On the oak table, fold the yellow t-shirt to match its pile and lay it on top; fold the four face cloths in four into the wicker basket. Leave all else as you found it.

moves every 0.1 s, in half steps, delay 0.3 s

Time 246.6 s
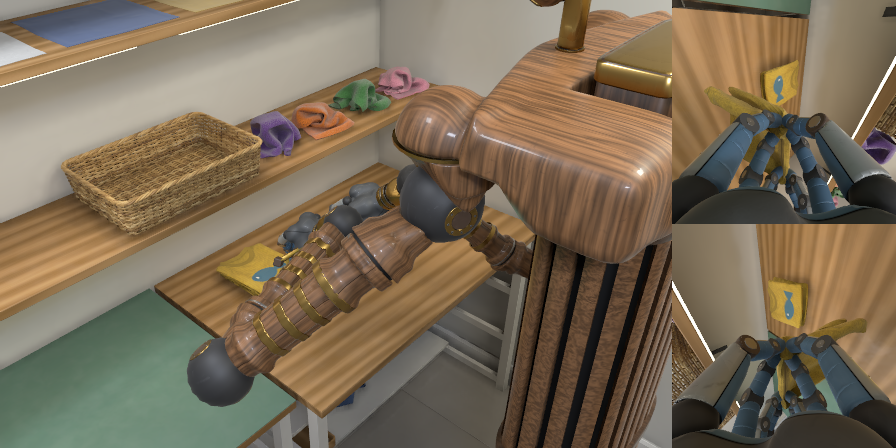C533 R494728599438567541490546412007t500490678i514504678m496517679r487497678e623739555 L467728571457566561412454488007t500509679i513496680m499483678r487501679e447691438

hold
hold
hold
hold
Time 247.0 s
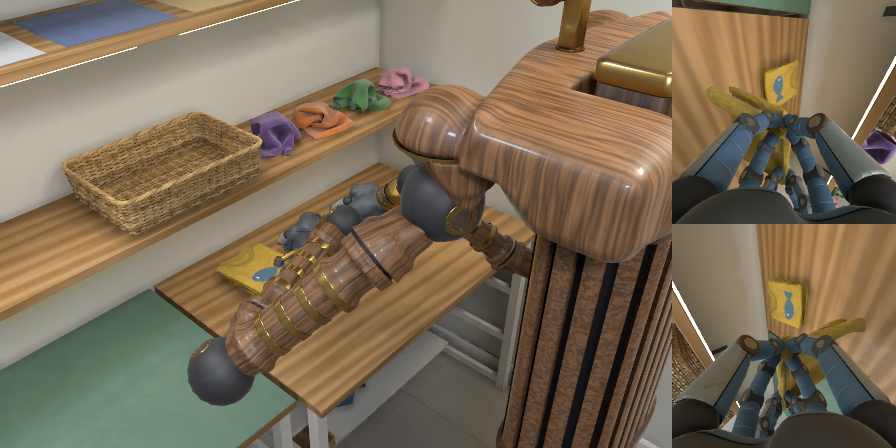C533 R494728599438567541490546412007t500490678i514504678m496517679r487497678e623739555 L467728572457566561412454488007t500509679i513496680m499483678r487501679e447691438

hold
hold
hold
hold
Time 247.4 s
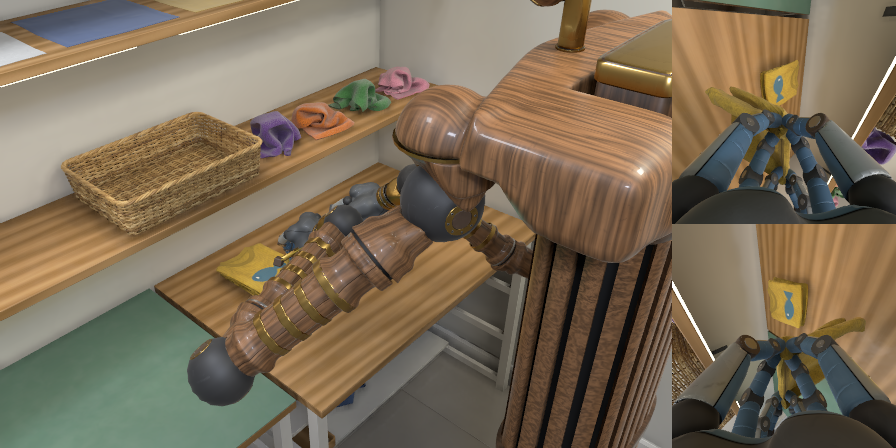C533 R494728599438567541490546412007t500490678i514504678m496517679r487497678e623739555 L467728571457566561412454488007t500509679i513496680m499483678r487501679e447691438

R498502508504500504500 L498500506504500504500
R494504516508500510500 L494504510508500510500
R492506518512500512500 L492506512510500512500
R492504518512498514500 L490504514512498512500
R490506518512498514500 L490504516514498512500
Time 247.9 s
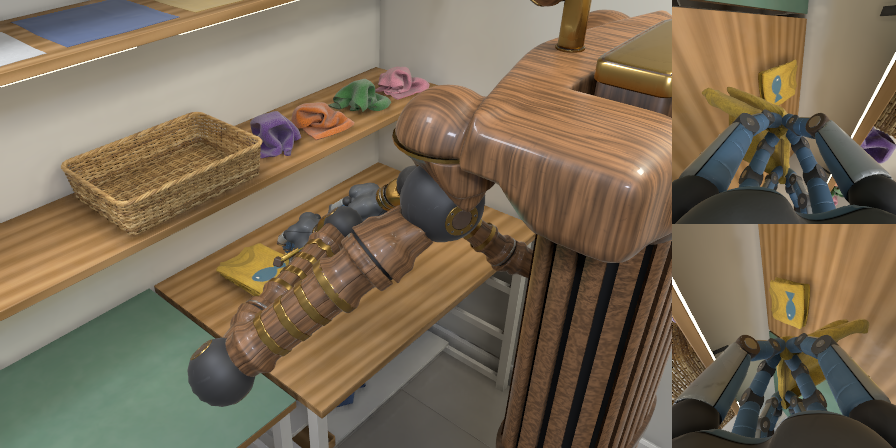C533 R493728600437565543489547413007t500490678i514504678m496517679r487497678e624739555 L466728572456564563413453487007t500509679i513496680m499483678r487501679e447691438

R488506520514498514500 L488506518514498514500
R486506522514498516500 L486506518514498516500
R486506524514498518500 L486508520514498516500
R484508526516498518500 L484506522516498516500
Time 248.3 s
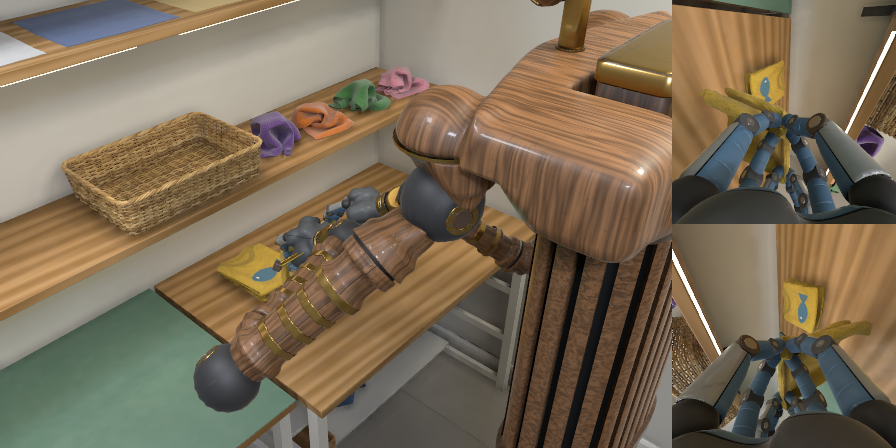C533 R490729604431554547485554417007t500490678i513504678m496517679r487497678e630738558 L463729576450554568418446482007t500509679i513496680m499483678r487501679e449694437

R482508526516498516500 L482506522516498516500
R482508526516498516500 L480508524516498516500
R480508528516498518500 L478508526516498516500
R478508532514498518500 L478508528514498516500
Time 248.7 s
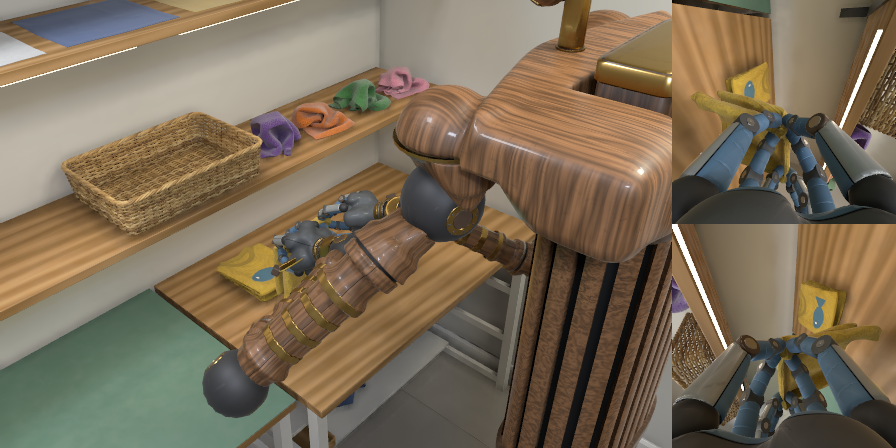C533 R485731609425541552480561423007t500490678i513504678m496517679r487497678e636737559 L459731581444540572425439475007t500509679i513496680m499483678r487501679e452698438

R476508532512498516500 L476508528514498516500e520524514
R474508534512498514500 L474508530512498514500e518524516
R472506536512498514500 L472506532512498512500
R470504538510498512500 L470506534510498510500
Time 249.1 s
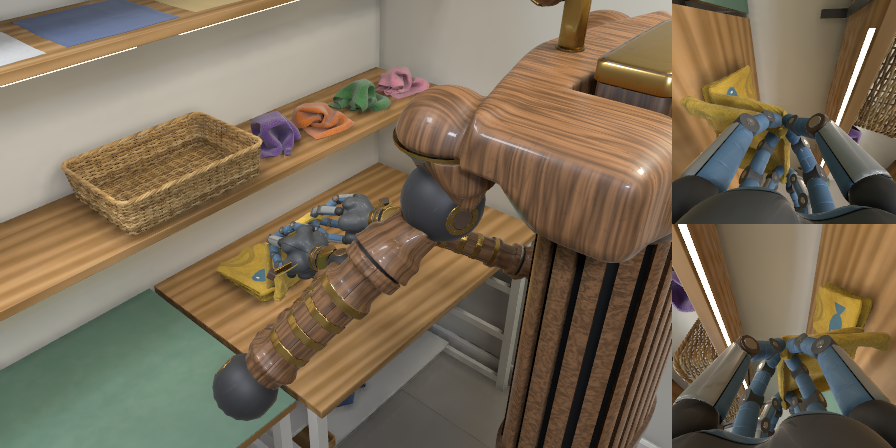C533 R480732616420526554473566429007t500490678i513504678m496517679r487497678e637737559 L454732587439526575432434467007t500509679i513496680m499483678r487501678e455702440

R468506540508498510500 L468506536508498510500
R466504540508498508500 L466504536508498508500
R466504542506498506500 L464504538506498506500
R464502542504498506500 L464504538504498506500
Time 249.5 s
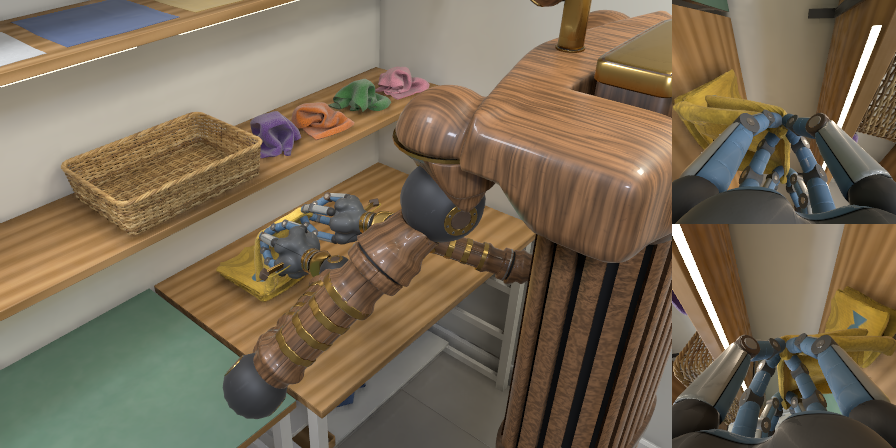C533 R473734624417515554469568434007t500490678i513504678m496517679r487496678e631738557 L447734595436515575438431461007t500509679i513496680m499483678r487501678e458706444

R462502542504500506500 L464502538504498506500
R462502542502500504500 L462500538
R466502540502498502500 L464500536502498502500
R480500524 L478500522
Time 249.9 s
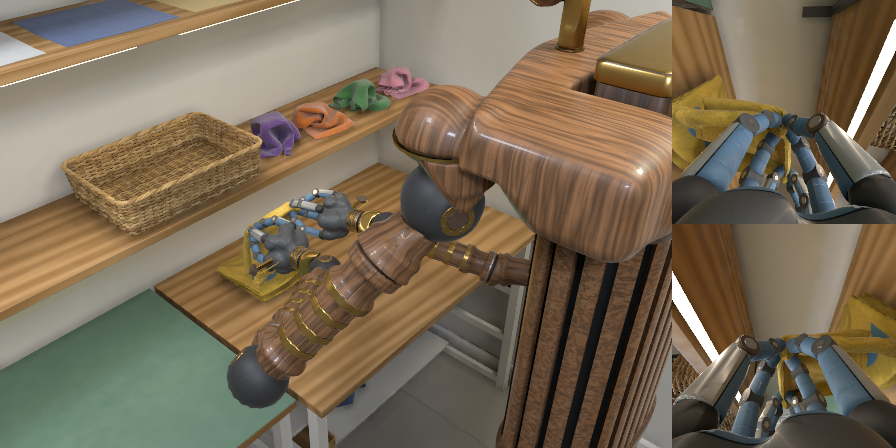C533 R464735633416509554467570436007t500490678i513504678m496517679r487496678e620739555 L439735604434509575442430458007t500509679i513496680m499483678r487501678e459708451

hold
R504494500
L502496498
R504498500
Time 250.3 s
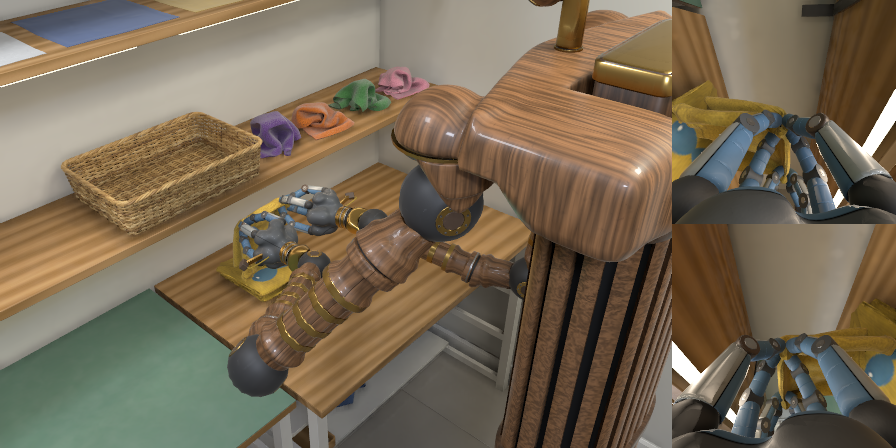C533 R457736639415508553467570437007t500490678i513504678m496517679r487496678e609739552 L432736610434508574443430457007t500509679i513496680m499483678r487501678e459708458

hold
hold
hold
hold
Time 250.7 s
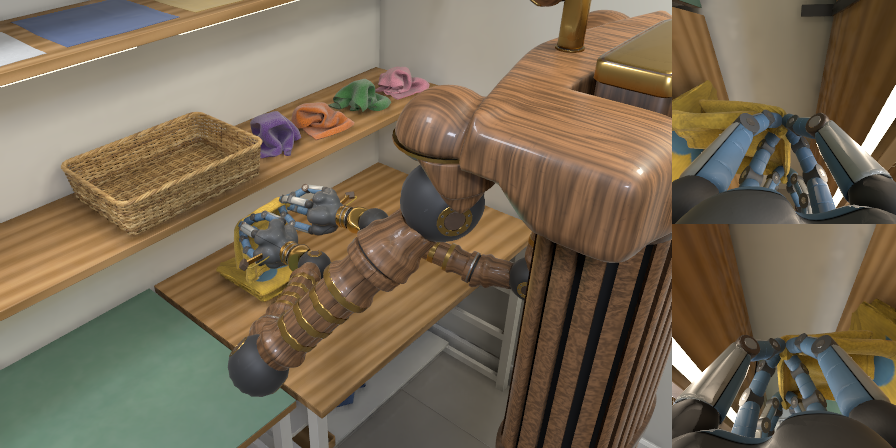C533 R457735639415507553467570437007t500490678i513504678m496517679r487496678e608739552 L433735610434507574443430457007t500509679i513496680m499483678r487501678e459708458

hold
hold
hold
hold
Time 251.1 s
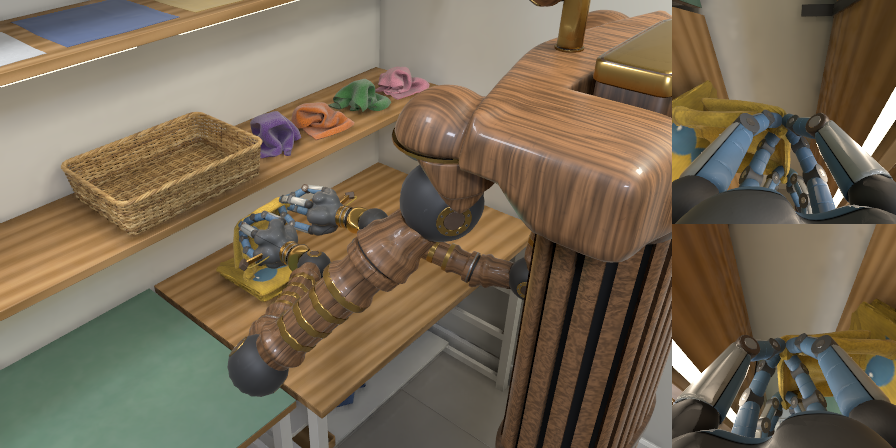C533 R457735639416507553467570437007t500490678i513504678m496517679r487496678e608739552 L433735610434507574443430457007t500509679i513496680m499483678r487501678e459708458

hold
hold
hold
hold
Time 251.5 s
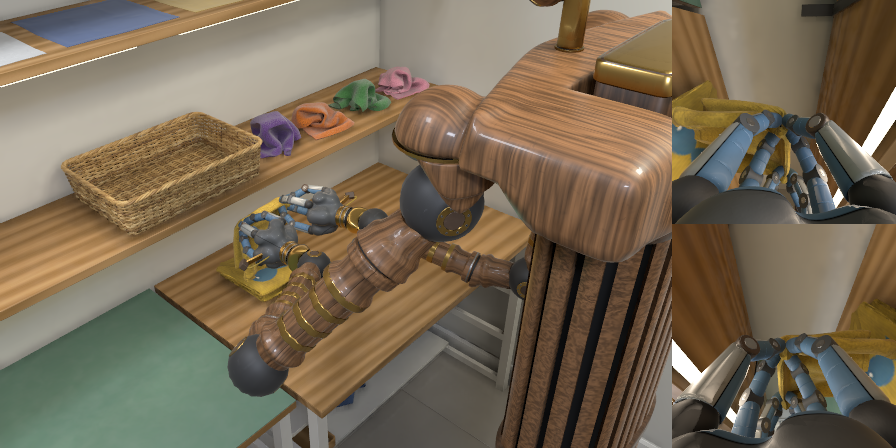C533 R457735640416507553467570437007t500490678i513504678m496517679r487496678e608739552 L433735610434507574443430457007t500509679i513496680m499483678r487501678e458708458

hold
hold
hold
hold
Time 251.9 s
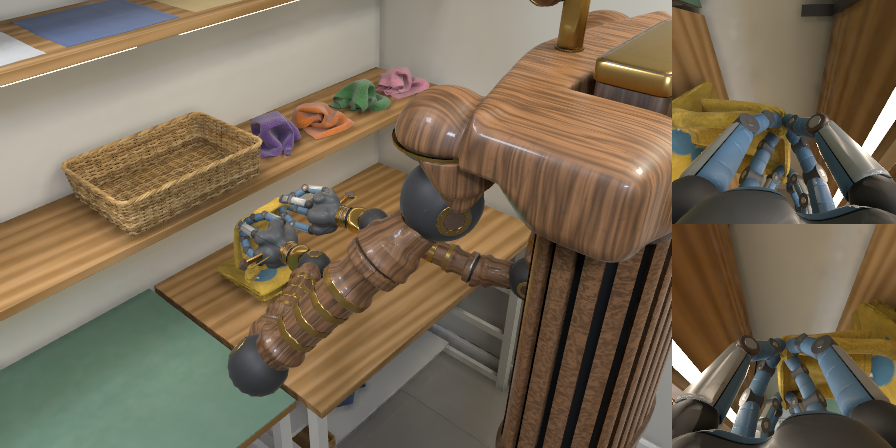C533 R457735639416507553467570437007t500490678i513504678m496517679r487496678e608739552 L433735610434507574443430457007t500509679i513496680m499483678r487501678e458708458

hold
hold
hold
hold
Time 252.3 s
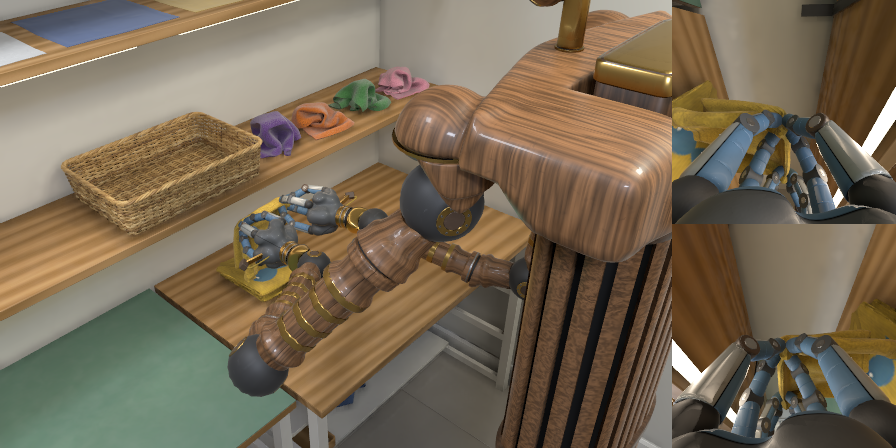C533 R457735639416507553467570437007t500490678i513504678m496517679r487496678e608739552 L433735610434507574443430457007t500509679i513496680m499483678r487501678e458708458

hold
hold
hold
hold
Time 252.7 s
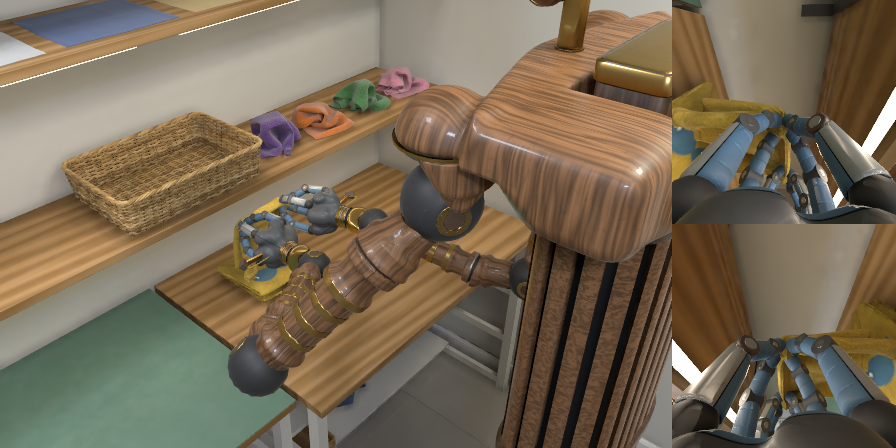C533 R457735639416507553467570437007t500490678i513504678m496517679r487496678e608739552 L433735610434507574443430457007t500509679i513496680m499483678r487501678e458708458

hold
hold
hold
hold
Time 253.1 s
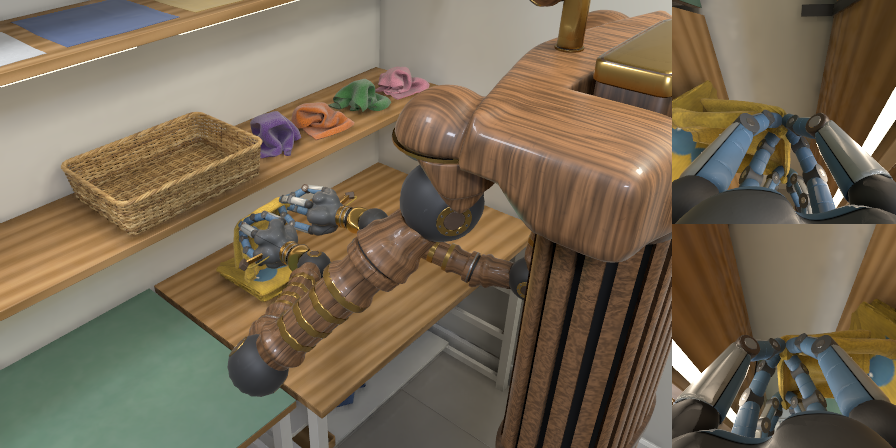C533 R457735639416507553467570437007t500490678i513504678m496517679r487496678e608739552 L433735610434507574443430457007t500509679i513496680m499483678r487501678e458708458

hold
hold
hold
hold
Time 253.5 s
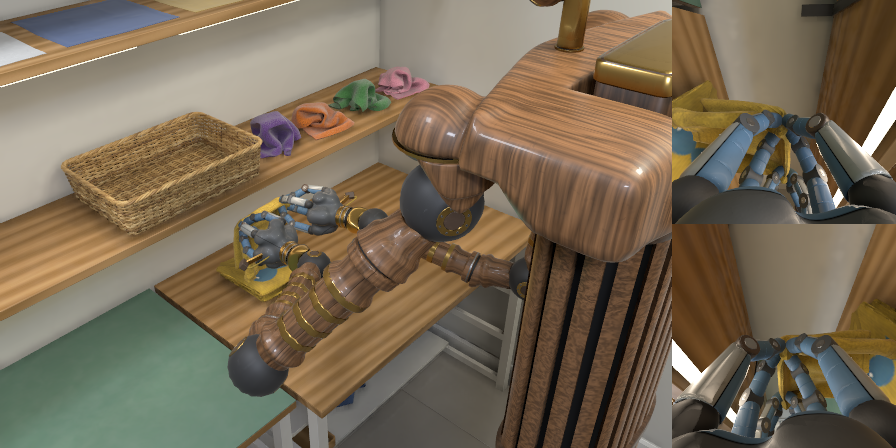C533 R457735639416507553467570437007t500490678i513504678m496517679r487496678e608739552 L433735610434507574443430457007t500509679i513496680m499483678r487501678e458708458

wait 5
R486500516 L484498516
R468500534500500502500 L466500532
R458500540 L458502538
R460500540 L460502536502498500500
R464498538 L462498534
R464496536 L462496534
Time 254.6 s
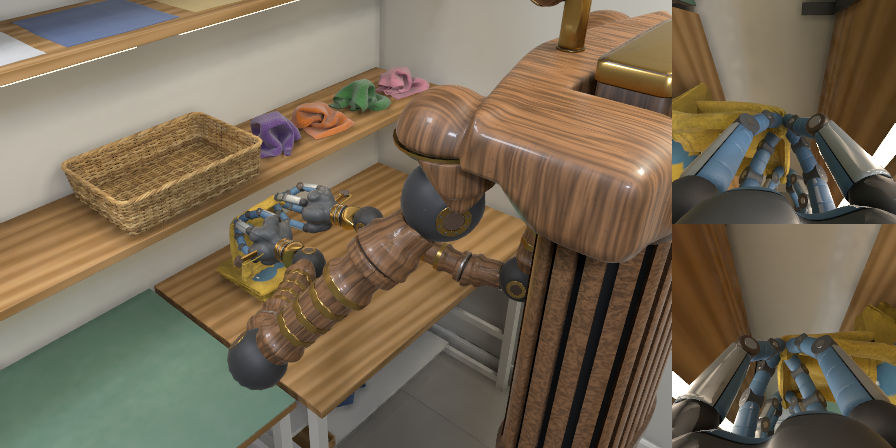C533 R452736644415507553466570437007t500490678i513504678m496517679r487496678e602738551 L428736615434507574444430457007t500509679i513496680m499483678r487501678e458708461

R464496534 L462496532
R466498534 L464498530
R466498532 L464498530
R468496532e466482544 L464498530e488480538
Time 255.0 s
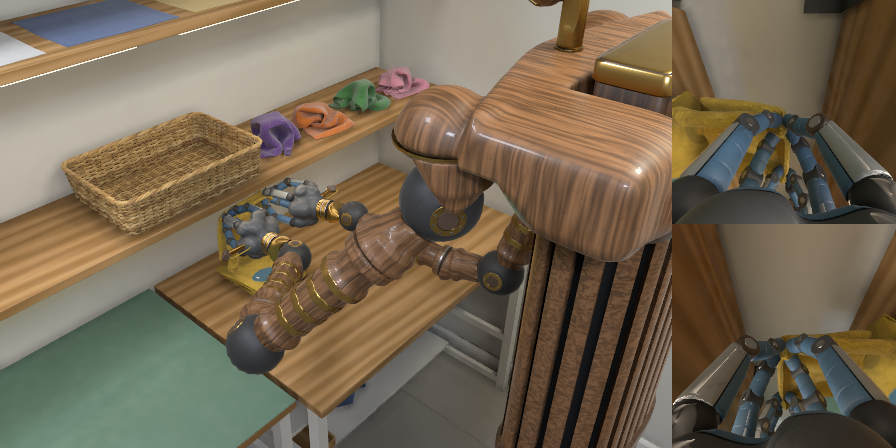C533 R443736652415507553466570437007t500490678i513504678m496517679r487496678e590735554 L419736623433507574444430456007t500509679i513496680m499483678r487501678e456706469

R470494530 L468498528
R472496530 L468496526
R472496526 L470498524
R474496526e474480544 L470498522
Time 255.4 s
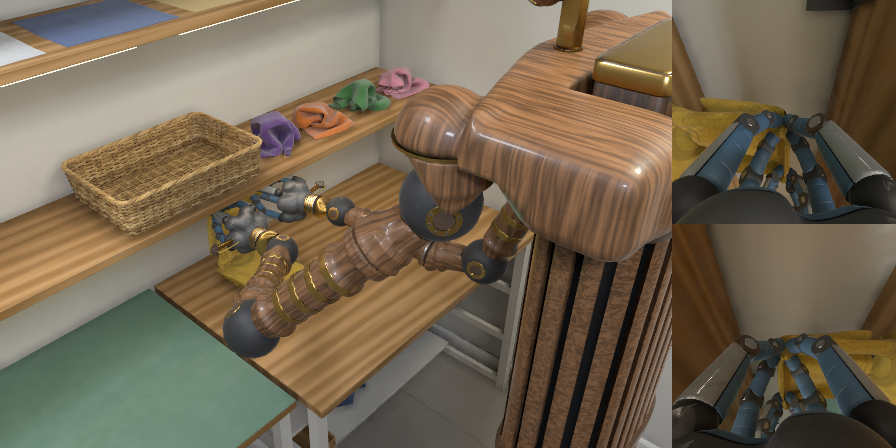C533 R435736659416507553466570437007t500490678i513504678m496517679r487496678e582732561 L411736630433507574444430456007t500509679i513496680m499483678r488501678e455703476

R476494524 L472496522
R478496524 L474496520
R478496520 L478496518
R480496518 L478498516
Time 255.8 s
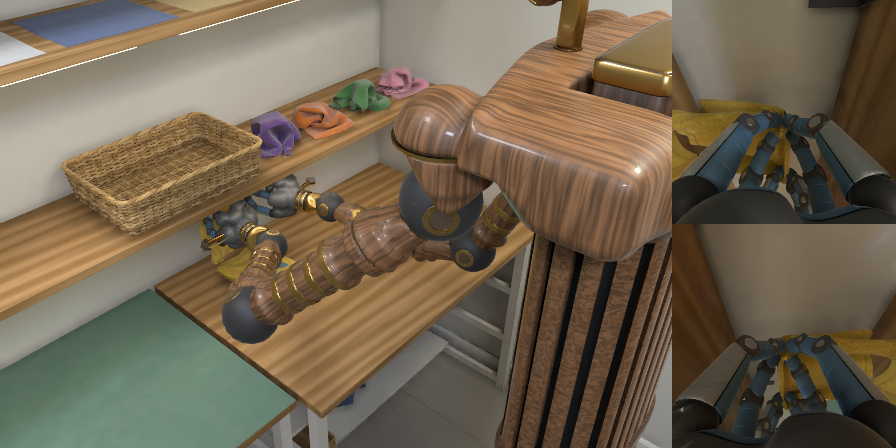C533 R428736665415507553466570437007t500490678i513504678m496517679r487496678e576728568 L404737635433507574444430456007t500509679i513496680m499483678r488501678e453700483

R482496518 L480496516
R486496516 L484496512500500500500
R500502504 L496502502
R512506494 L508508492498500500500
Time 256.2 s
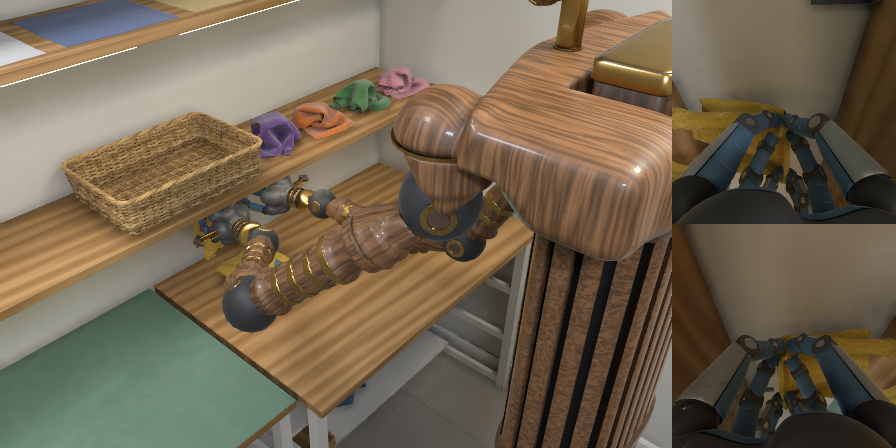C533 R423737669415507553466570437007t500490678i513504678m496517679r487496678e571724574 L398737640433507574444430456007t500509679i513496680m499483678r488501678e453698488

R518510488500500500500 L516510486
R520512486498500498500 L518512482500500498500
R522516484 L520518482
R522516484 L520520482498500498500
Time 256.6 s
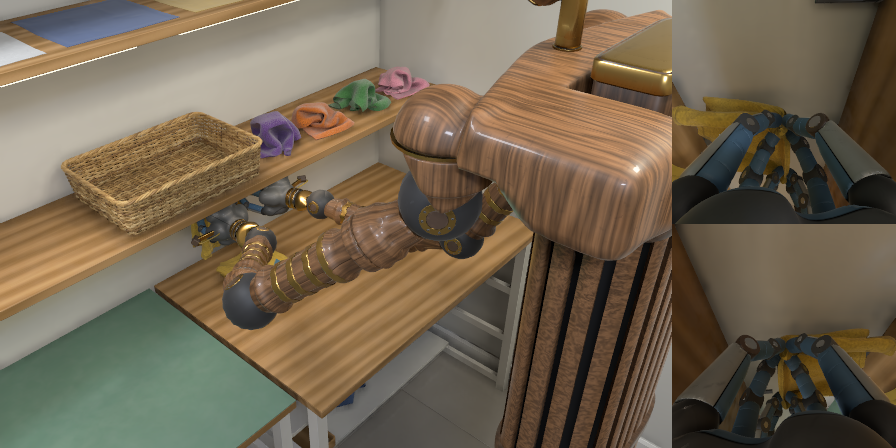C533 R423738669415507553466570437007t500490678i513504678m496517679r487496678e570723575 L398738640433508574443430456007t500509679i513496680m499483678r488501678e453698489

R524520482498500500500 L522520480e504508492
R526520482 L524520478
R528520482500500498500 L526522478498500498500
R528524480498500498500 L526524478
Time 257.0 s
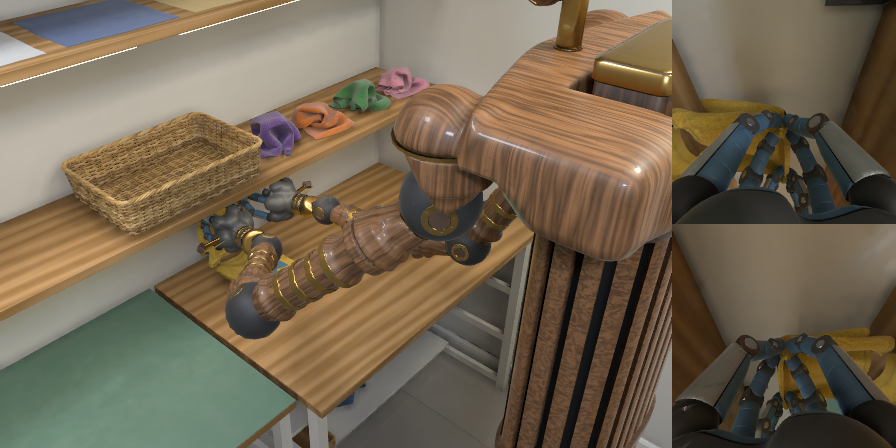C533 R427743666415509553468570436007t500490678i513504678m496517679r487496678e573726572 L402742636434509574442430457007t500509679i513496680m499483678r488501678e455700486

R528524478 L528526476
R530528478498502498500 L526526474498498498500
R532526478 L528528474
R530524478498500498500 L528526476498500498500
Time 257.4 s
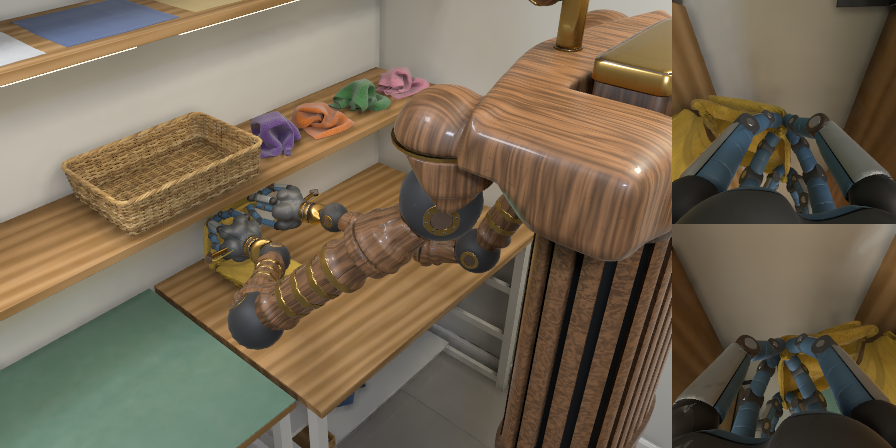C533 R432748661415511552469569435007t500490678i513504678m496517679r487496678e579729568 L407748632434511574441431458007t500509679i513496680m499483678r488501678e456703482

R520516488 L516516486
hold
L502500498
hold
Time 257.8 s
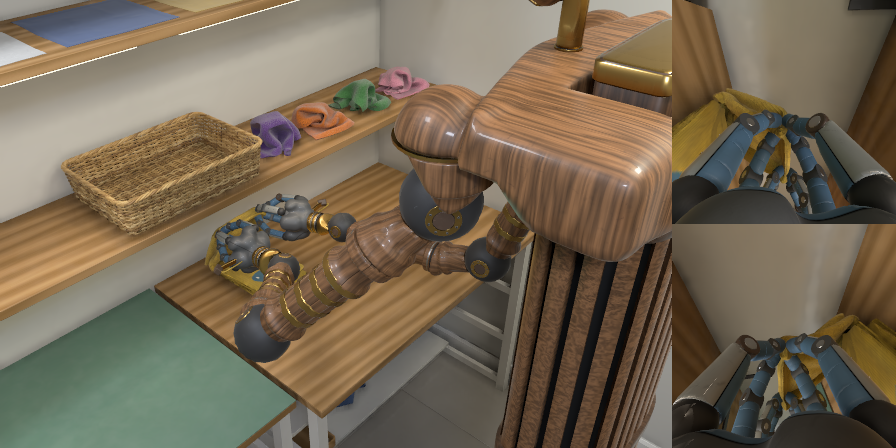C533 R438754657416514552470569434007t500490678i513504678m496517679r487496678e584732564 L413754627434513574440431459007t500509679i513496680m499483678r488501678e459707477

R504496500
hold
hold
hold
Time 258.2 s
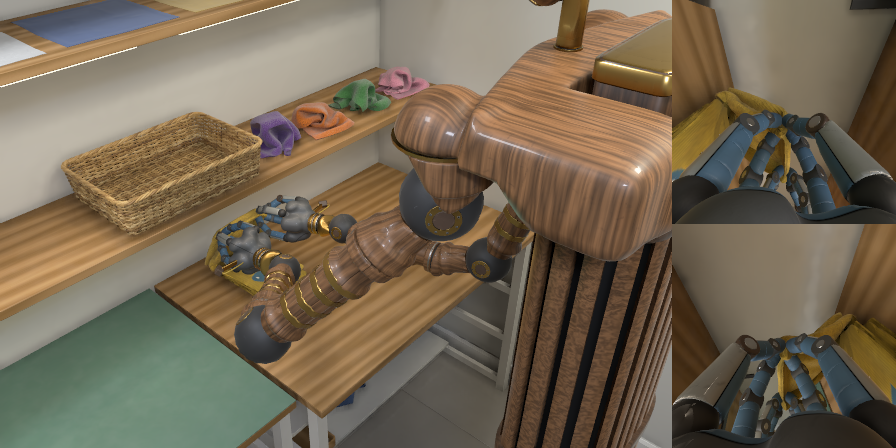C533 R438754657416514552470569434007t500490678i513504678m496517679r487496678e585732563 L413754627434513574440431459007t500509679i513496680m499483678r488501678e459708477

R516510492 L512512488500498498500
R528524480498500498500 L524524478498498496500
R534530476 L532528474
R532526476498500498500 L530526474498500498500e508510486
R532530476496500498500 L530530474498500496500
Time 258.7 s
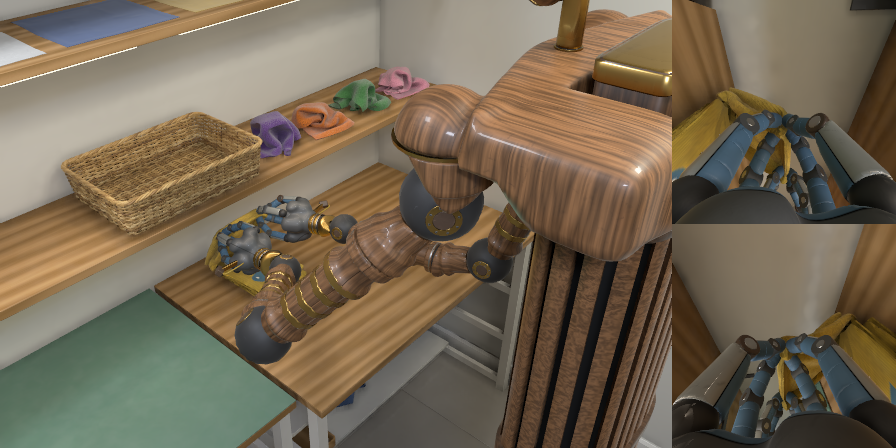C533 R439755656416514552470569434007t500490678i513504678m496517679r487496678e586733563 L414756626434514574440431459007t500509679i513496680m499483678r487501678e460708476

R530528476496500498500 L526530474498500496500
R530528476498500496500 L528530474496500496500
R530526478498502496500 L526526474
R530526478 L528524476498498498500
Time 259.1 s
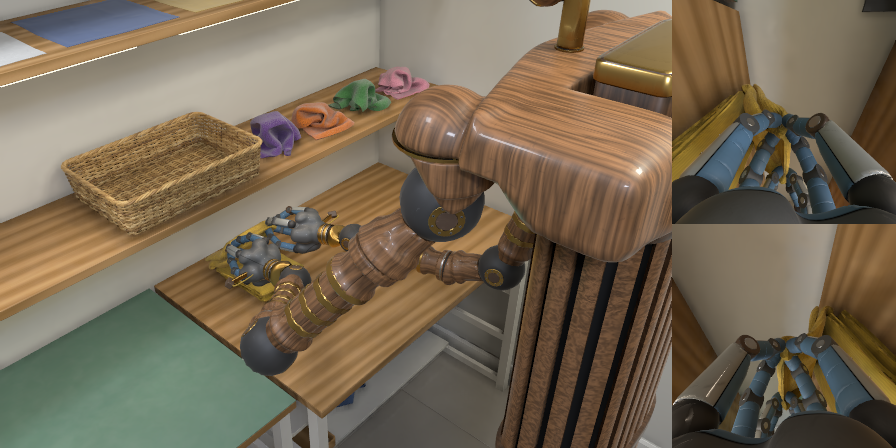C533 R445762650416517552472568432007t500490678i513504678m496517679r487496678e592735559 L420762621435517574438432460007t500509679i513496680m499483678r487501678e462711472

R528522478498500498500 L528524478498498496500
R528522480496500498500 L526522478496500496500
R526522480496500498500 L522522478
R524522482498500498500 L520522480498500498500
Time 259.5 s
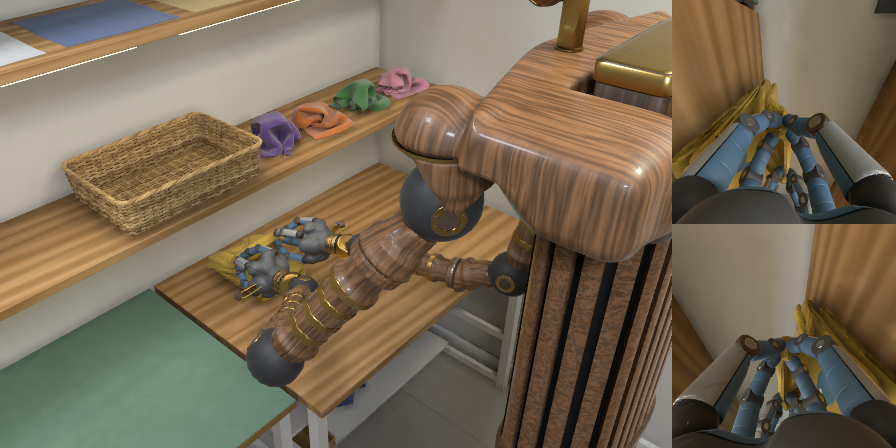C533 R451769645417520552473567431007t500490678i513504678m496517679r487496678e598737555 L426769615435520573437433462007t500509679i513496680m499483678r487501678e465714468

R524520482498500498500 L520518482498498498500
R522516484498500498500 L520516482498498498500
R520516484498500498500 L518516482498500498500
R518516486498500498500 L516514486498500498500
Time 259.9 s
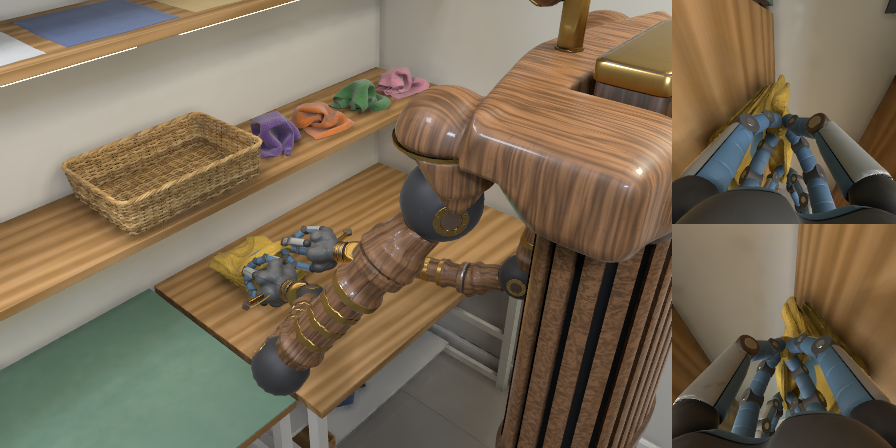C533 R456774641417523551475566430007t500490677i513504678m496517679r487496678e603738553 L432774611436523573435433464007t500509679i513496680m499483678r487501678e468716465

R516514488 L514512488
R512508494 L508508492498500498500
hold
hold
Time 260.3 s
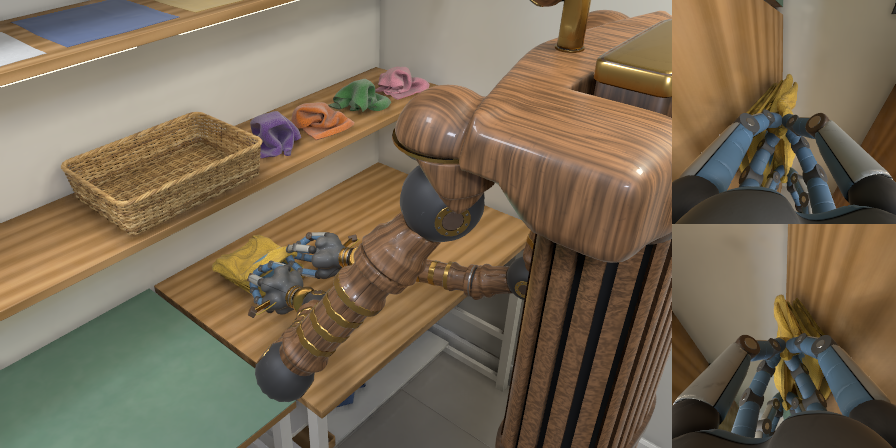C533 R460778638417525551476566429007t500490677i513504678m496517679r487496678e608738553 L435778608436524573434434464007t500509679i513496680m499483678r487501678e469718462

L502502498
hold
L502500498500498500500
hold
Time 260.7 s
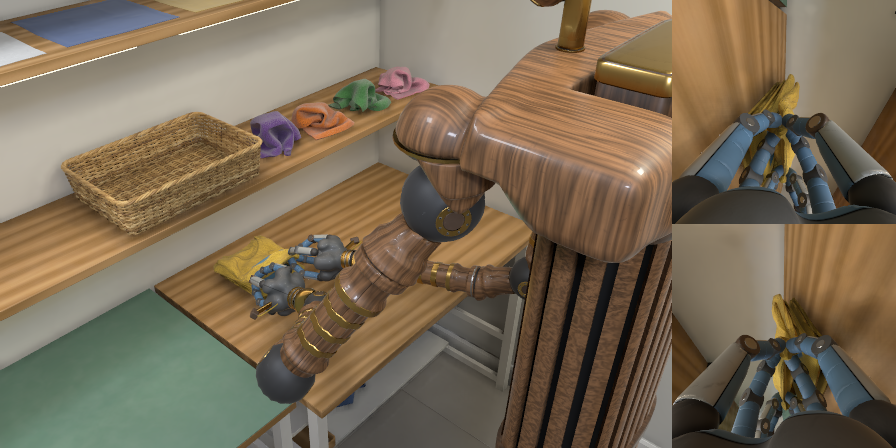C533 R461779637417525551476566429007t500490677i513504678m496517679r487496678e609739553 L436778607436526573433434465006t500509679i513496680m499483678r487501678e470718462

hold
L500500498
hold
hold
R506500498498502498500 L502500496498500500500
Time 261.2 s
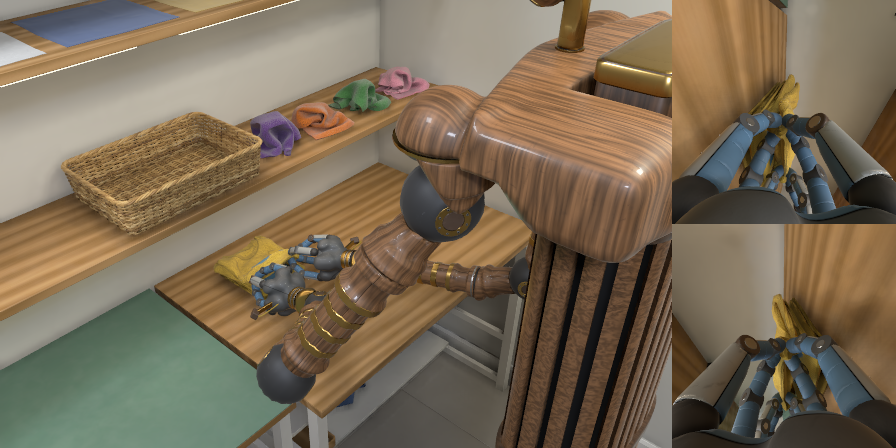C533 R461779637417525551476566429007t500490677i513504678m496517679r487496678e609739553 L436779607436526572433434464006t500509679i513496680m499483678r487501678e470718462

R508500496496502496500 L504500494496500496500
R510498496496500494500 L506502492496500494500
R510498496496500494500 L506500492496500496500
R506500496496500496500 L504500494496500498500
R504500500
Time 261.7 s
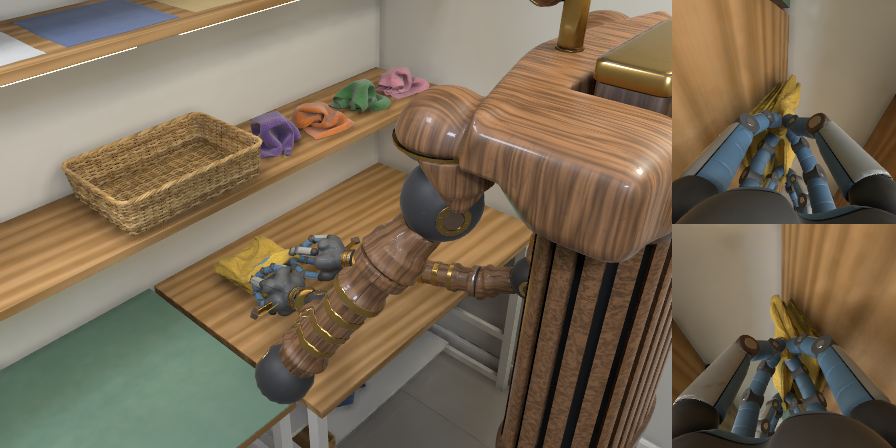C533 R462779637418527551477565428007t500490677i513504678m496517679r487496678e610739552 L437779606437528572432435465006t500509679i513496680m499483678r487501678e469717461

hold
R504500500
hold
hold
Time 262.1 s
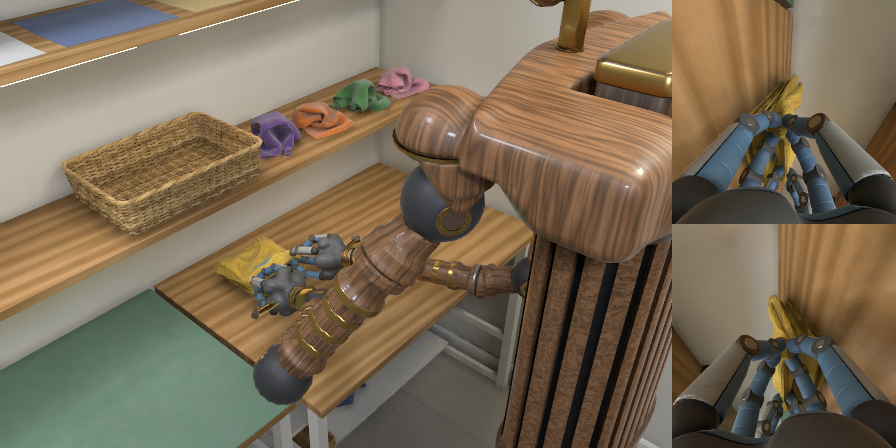C533 R462779636419530550479564426007t500490677i513504678m496517679r487497678e610739553 L438779606437530572431436467006t500509679i513496680m499483678r487501678e469717460

Rt500528479i459496467m504456465r540503467 Lt500469477i453504461m501541468r541499466
Rt500519486i470496477m504466475r529503477 Lt500479484i465504473m501531478r530499476
Rt500500496i492496493m504489491r507503493 Lt500499495i490504490m501510493r508499492
Rt500487501i509496501m504506499r490504501 Lt500514500i509504498m501494501r490499500
Rt500485502i512496502m504508500r487504502 Lt500515501i512503499m501491502r488498501
Rt500485503i512497502m504509501r487505503 Lt500515502i513502501m502490503r488497502
Rt500494501i507499501m504508501r491503501 Lt500506500i508500501m502491502r491498501
Rt500499500i502500500m505508501r496501500 Lt500501500i502500501m503492502r498500501
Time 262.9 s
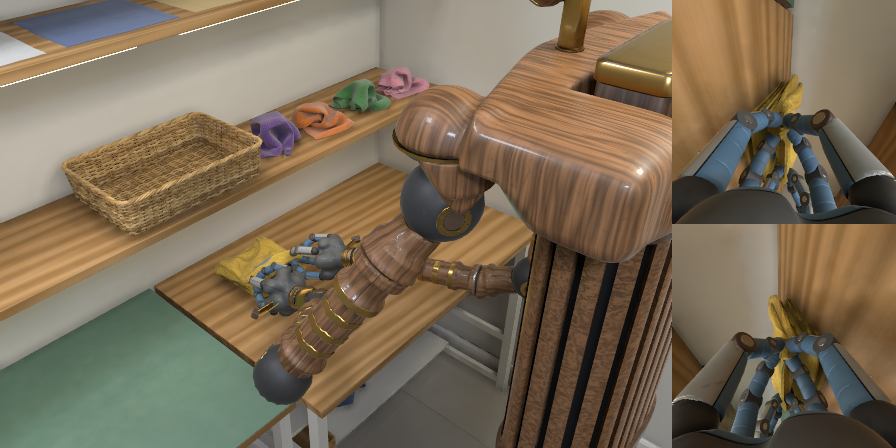C533 R462779636419530550479564426012t500486676i516502677m497518678r485496676e610739553 L438779606437530572431436467011t500513677i515499678m499483677r484502677e468717460

Rt500502500i499500500m505508502r501499500 Lt500498500r501500500
Rr503499500 Li498500500m503494502r503501500
Rm505508503 Lm502497501r502500499
Lt500496498i494500497m501505498r507500497
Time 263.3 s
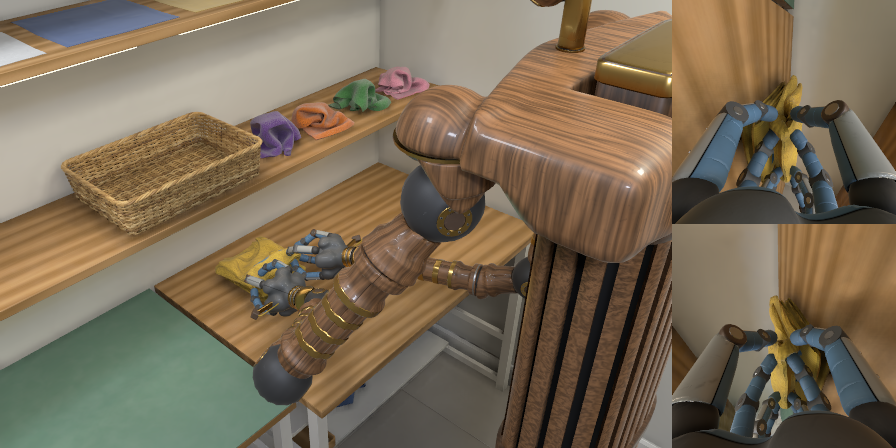C533 R463779637419530550478564426029t500473679i526500679m498522677r472501679e610739553 L437779605437531572431436467031t500526679i526500679m499476678r472499679e468717460

Rm504507504 Lt500493497i490500495m501510496r510500495
Rm504507504 Lt500495498i493500497m500508497r507500497
Lt500499500i499500500m500502500r501500500
Lt500502501
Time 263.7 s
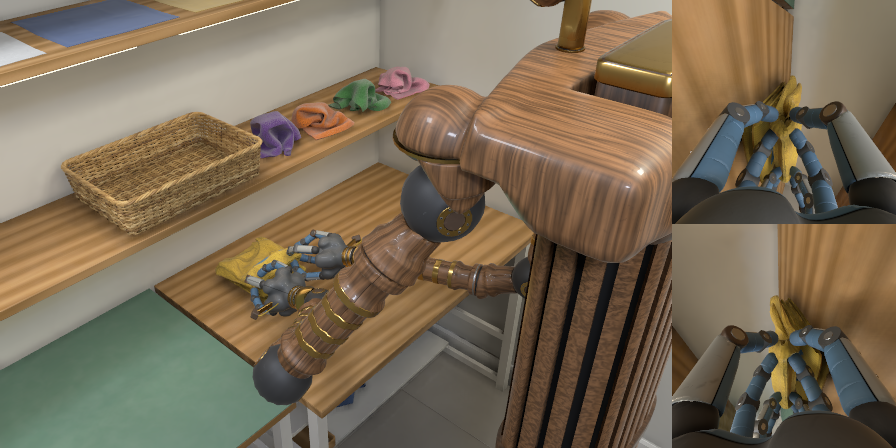C533 R463778636419530550478564426030t500475679i525500679m500524677r475500679e610739553 L437779605437531571431436467030t500524679i524500678m500475678r476500678e468717460

hold
Li502500501
Lm500499501r499500501
Rm505506502 Lt500501501i502500501r498500501
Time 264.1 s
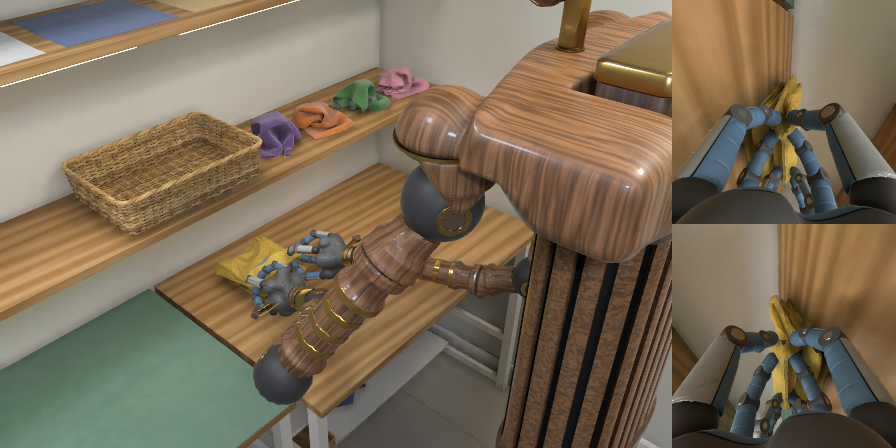C533 R463778636419531550479564426031t500475679i525500679m500525679r475500679e611739553 L437779606437531571431436467021t500520677i519500676m500480677r480500677e468717460

Lm500499501
Rm505505501 L500498500
L500498498i501500501
L500498498
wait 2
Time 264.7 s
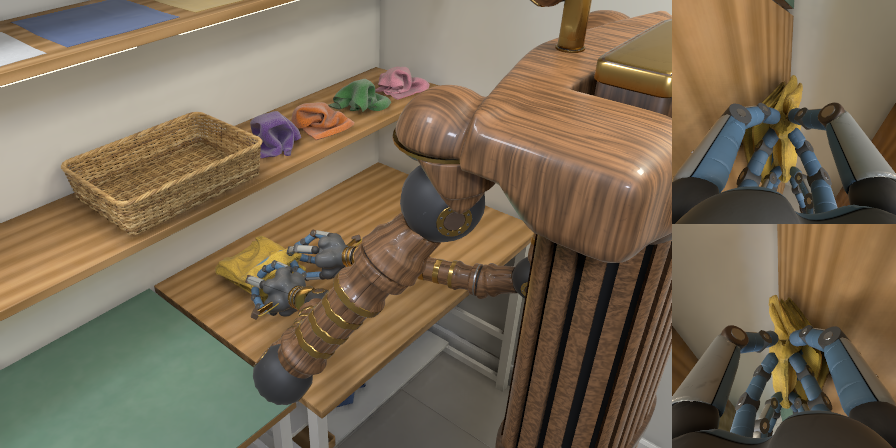C533 R463778636419531550479564426031t500475679i525500679m500525679r475500679e611739553 L437779606437531572431436467024t500522678i521500677m500479678r478500678e468717460

R510504494 L508498494
R518502486 L516496486500500498500
R524500482500500498500 L522494480498500498500
R526496480500500498500 L524492478
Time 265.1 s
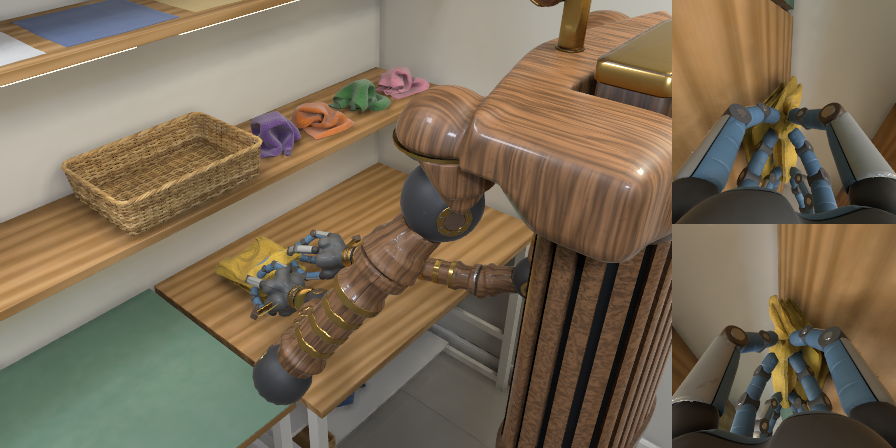C533 R463778636419531550478564426030t500475679i525500679m500525679r475500679e611739553 L437779605437531571431436467025t500522678i522500678m500478679r478500678e468717460

R528494478498500496500m501502501 L526492478498498498500
R528490478496500496500m499501501 L526490478496500496500
R530486480496500494500m497497500 L524486474494500494500t500502500i503500500m500497500r497500501
R532482480494502492500m496496499 L522484474492500492500
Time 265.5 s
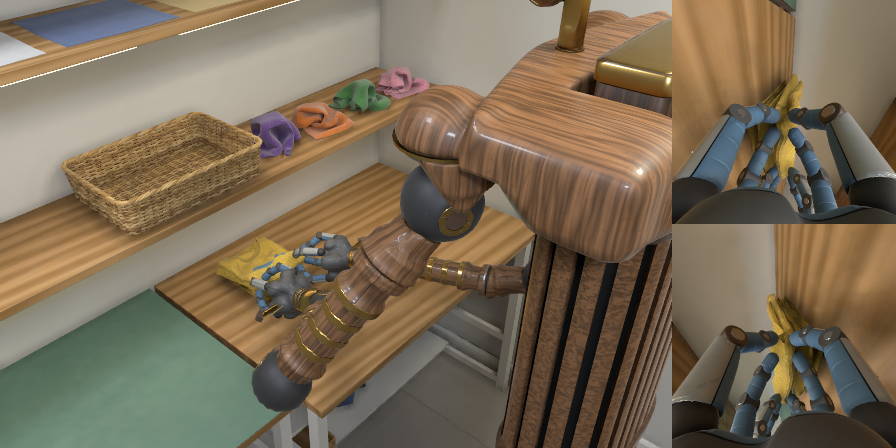C533 R468778633420532550479564426034t500475679i525500679m504529680r475500679e617739553 L441778601437532571430436467025t500522678i522500678m500478679r478500678e468717456

R532480482492504490500m497496498 L520480474492500490500
R530476484490504488500 L518476474490500488500
R530472488490504486500 L514472474488500488500
R528468490488504484500 L510468476486500486500
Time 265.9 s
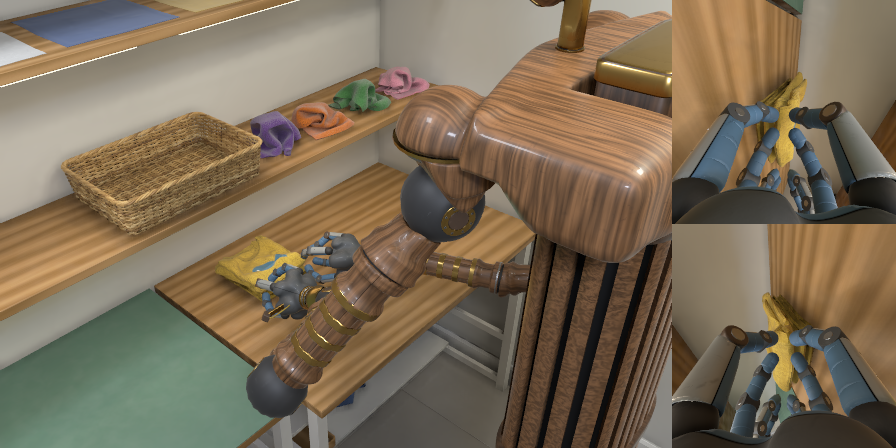C533 R475775628422539549482561423032t500475679i525500679m501527680r475500679e625739553 L446775595439539569427438470028t500524678i524500678m500476679r476500679e467715451

R526466492488504484500 L508466480484500486500
R524466494488506484500 L504464482484500486500
R522464498488506486500 L502462484486500488500
R518464500490504486500 L500462486488500488500
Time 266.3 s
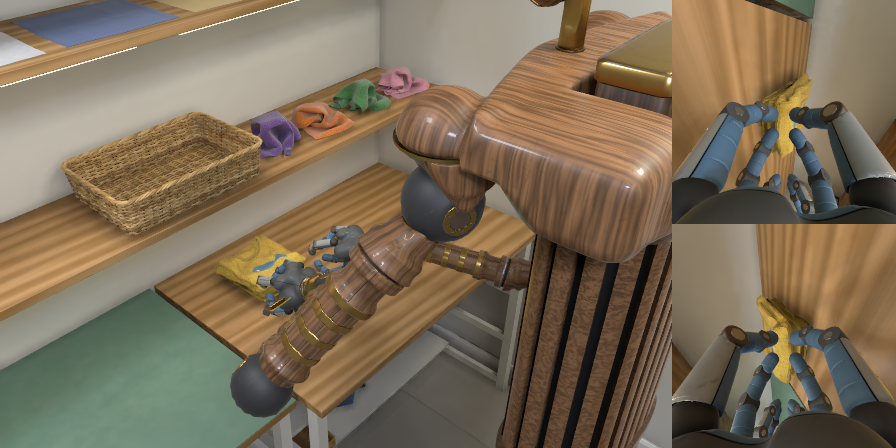C533 R481770625428551548486556419030t500475679i525500679m500525679r475500679e628739553 L449770589444551565421444476029t500524679i525500678m500476679r475500679e461709447

R516464500490504486500 L498464488488500490500
R514464502490504488500 L496464490488502490500
R512466504492504490500 L496466490490502490500
R510468506494504490500 L496468492490500492500
